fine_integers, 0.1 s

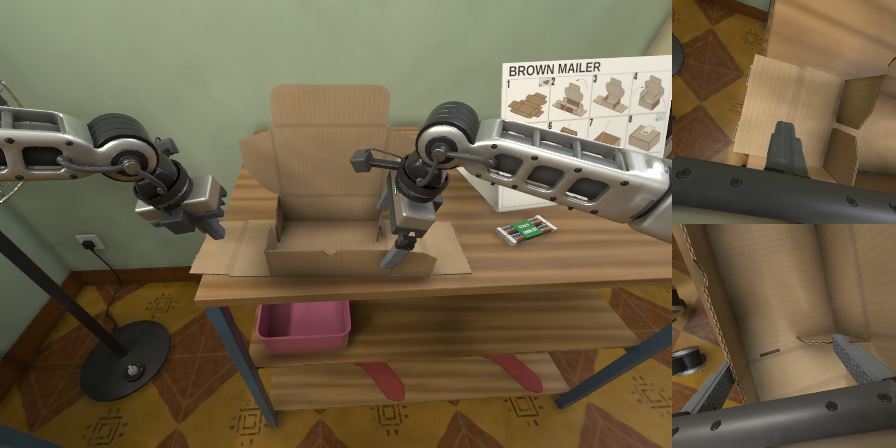R 488 -88 63, 22 20 -95, 98 -4 22, 110. L 494 211 58, 31 -17 -94, 2 -98 18, 0. Base. Head 0 42. Camera 122 0 410, 74 0 -67, 0 -100 0
48759,-8830,6294,22043,21739,4753,11000,49446,21090,5778,29254,746,4629,0,0,0,0,-17,7330

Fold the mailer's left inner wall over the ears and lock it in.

48420,-9017,4722,22489,21928,3963,10978,50526,24405,5334,30301,384,2499,13,5,4,2,-17,7330
